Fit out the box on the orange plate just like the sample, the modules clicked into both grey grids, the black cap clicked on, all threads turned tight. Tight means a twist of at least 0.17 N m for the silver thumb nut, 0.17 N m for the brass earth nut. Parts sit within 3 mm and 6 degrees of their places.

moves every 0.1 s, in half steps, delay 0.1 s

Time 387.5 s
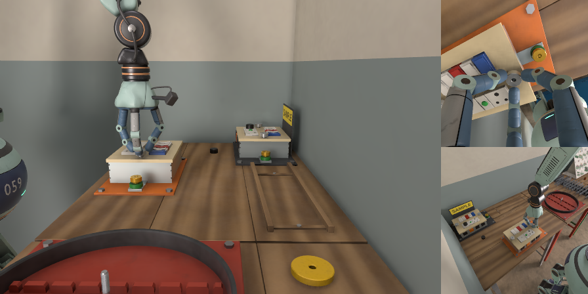C514 R454548435500600501423500436025t500479646i518509646m482510646e411410427

R500500500501400498500t500498500i502502500m498501500
R500500500501390498500t500497501i502502501m498502501
R500500500500388500500
R500500500500386500500
R502500501500386500500m499501500
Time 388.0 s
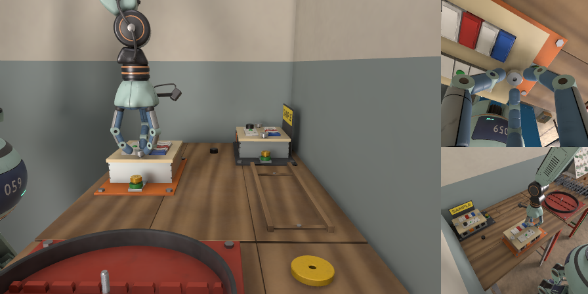C514 R454548435500600500513500401031t500476647i521511647m480512647e411410427

R500500500500388500500
R500502500500388500500i500501500
R500500500500388500500
R500500500502388501500
R500500500502388501500
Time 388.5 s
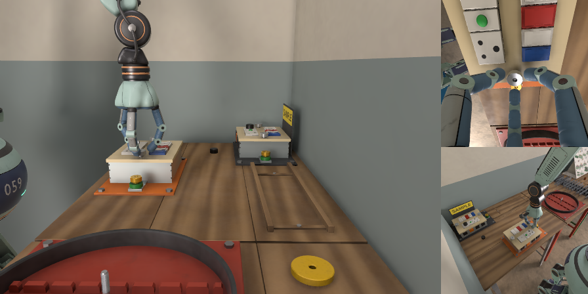C514 R454548435500600500592500462032t500476647i521512647m479512647e411410427

R500500500500388500500
R500500500501388498500
R500500500501386498500
R500500500500386500500
R500500500500386500500
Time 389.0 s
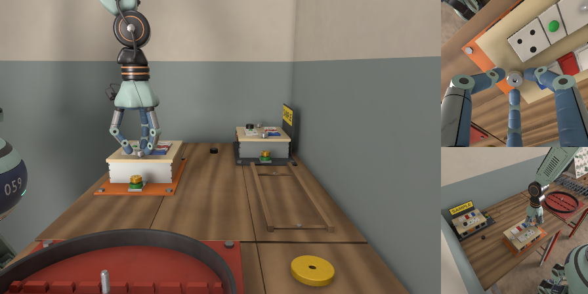C514 R454548435500600501579500561032t500476647i521512647m479512647e411410427

R500500500500388500500
R500500500500390500500
R500500500500388500500
R500500500500386500500
R500500500500388500500
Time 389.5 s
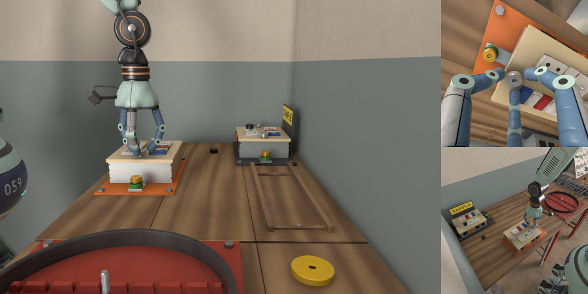C514 R454548435500600500487499599032t500476647i521512647m479512647e411410427

R500500500501388498500
R500500500501388498500
R500500500500388500500
R500502500500388500500
R500502500500396500500
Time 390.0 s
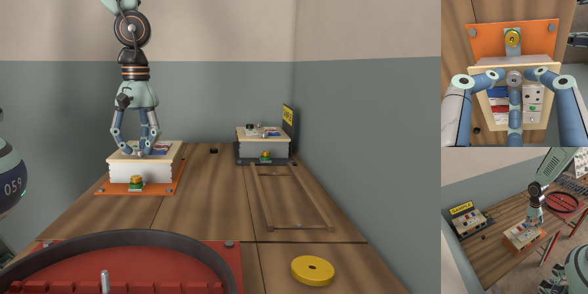C514 R454548435500600501408500538032t500476647i521512647m479512647e411410427

R500502500500432500500
hold
hold
hold
R500504500t500505500i496497500m504497500
R500508500500502500500
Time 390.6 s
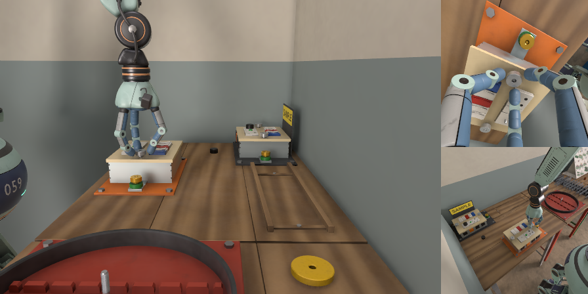C514 R454548435500600500400500510032t500476647i520512647m479512647e412411427

R500506500500508500500t500505500i496497500m505497500
R500502500500514500500t500501500i495497500m505497500
R498500499500530500500t500501499i499500499m501499499
R498500499500550500500t500509496i490494494m510494494
R500500500500576500500t500518492i481489488m519488488
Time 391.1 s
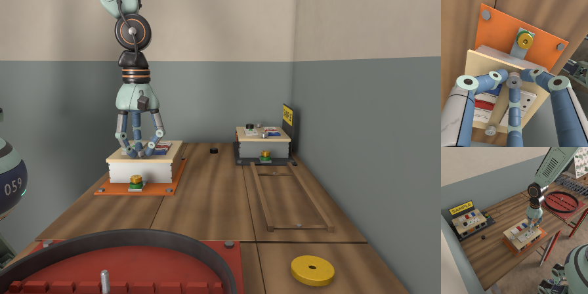C514 R454549435500600500404500527022t500480647i516509647m484510647e412411427

R500500500500598500500t500522488i476486484m525484483
R500500500500610500500
R500500500500612500500i476488485
R500498500499612502500m522483484
R498498499499612502500
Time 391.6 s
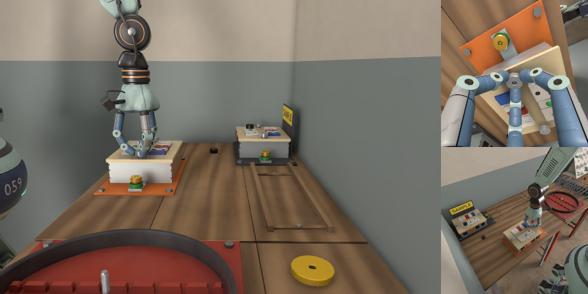C514 R455549435500600501465500594018t500483646i515508645m486510646e412411427

R498500499500614500500
R498498499500612500500
R500498500500612500500
R500500500500612500500m522482483
R498498499500612500500
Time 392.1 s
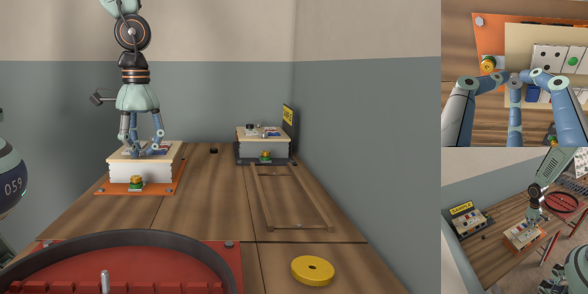C514 R455549435500600500564500577018t500483646i515508645m486510646e412411427

R498498499499612502500
R500500500501614503500
R498498499500614500500
R498498499500614500500
R500500500500612500500t500519490i475488484m521482484
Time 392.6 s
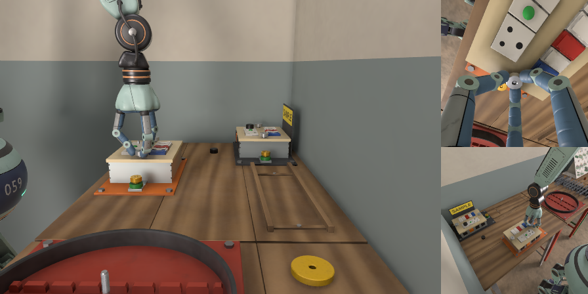C514 R455549435500600500599500483018t500483646i515508646m486509646e412411427

R498498499500612500500
R498498499500614500500
R498500499499612502500
R498500499499612502500
R498498499500612500500
